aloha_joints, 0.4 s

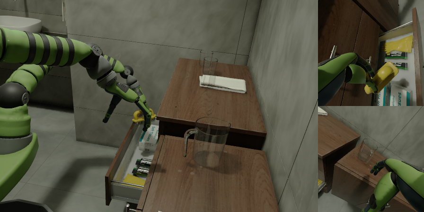R joints -32 31 16 93 -59 57 72, 581 96 665, 0 0 -100, 100 0 0, 118, tips 15 -28 141, 23 110 144, 6 110 144. L joints 95 53 66 88 -47 36 -83, 504 751 352, 18 40 -90, -71 69 17, 19, tips 15 -25 147, 23 -59 144, 6 -59 144. Torso joints 308. Camera 805 -679 1169, -13 87 -47, 98 18 7
[1.650, 0.922, 1.160, 1.528, -0.825, 0.633, -1.452, 0.16, 0.015, -0.025, 0.147, 0.023, -0.059, 0.144, 0.006, -0.059, 0.144, -0.559, 0.545, 0.276, 1.615, -1.034, 0.996, 1.260, 1.00, 0.015, -0.028, 0.141, 0.023, 0.110, 0.144, 0.006, 0.110, 0.144, 0.308]

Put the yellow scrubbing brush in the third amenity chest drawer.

[1.556, 0.992, 1.030, 1.473, -0.928, 0.590, -1.487, 0.04, 0.018, -0.056, 0.144, 0.021, -0.040, 0.136, 0.005, -0.050, 0.140, -0.559, 0.545, 0.276, 1.616, -1.035, 0.996, 1.260, 1.00, 0.015, -0.028, 0.141, 0.023, 0.110, 0.144, 0.006, 0.110, 0.144, 0.308]
